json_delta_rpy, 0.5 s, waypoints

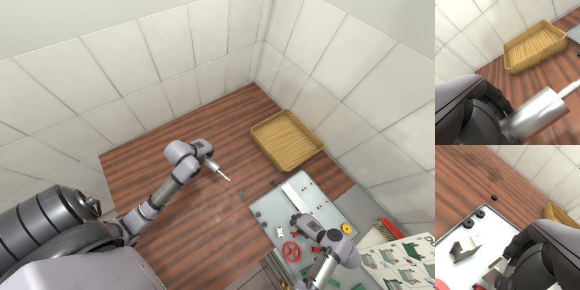R 466 -210 74, 0 0 -100, 27 96 0, 18, tips 16 30 124, 22 63 125, 5 62 125, -12 60 122, -31 59 109. L 389 289 217, 0 0 -100, -100 0 0, 37, tips 15 -16 124, 22 -67 126, 5 -68 126, -12 -43 55, -28 -40 51. Base. Head 43 63. Camera 206 43 939, 33 31 -89, 68 -73 0

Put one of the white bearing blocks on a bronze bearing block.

{"right": {"position": {"x": -18.5, "y": -99.9, "z": 69.3}, "rotation": {"roll": 0.2, "pitch": 0.1, "yaw": -2.0}, "grip": 0.03, "thumb": {"thumb_x": 2.1, "thumb_y": 25.7, "thumb_z": -10.1}, "index": {"index_x": -1.0, "index_y": -14.9, "index_z": -5.0}, "middle": {"middle_x": 0.0, "middle_y": -7.7, "middle_z": -2.9}, "ring": {"ring_x": 0.0, "ring_y": -4.4, "ring_z": -1.3}, "little": {"little_x": -0.1, "little_y": 0.3, "little_z": 0.0}}, "left": {"position": {"x": 0.5, "y": 0.0, "z": 2.7}, "rotation": {"roll": 0.1, "pitch": 0.0, "yaw": 0.0}, "grip": 0.23, "thumb": {"thumb_x": 6.8, "thumb_y": -51.2, "thumb_z": -22.1}, "index": {"index_x": -2.0, "index_y": 28.2, "index_z": -11.4}, "middle": {"middle_x": 0.0, "middle_y": 24.0, "middle_z": -11.3}, "ring": {"ring_x": 0.2, "ring_y": 0.8, "ring_z": 0.4}, "little": {"little_x": 0.3, "little_y": 0.3, "little_z": 0.2}}, "base": {"forward": 0.0, "left": -0.2, "turn_left": 0.0}}
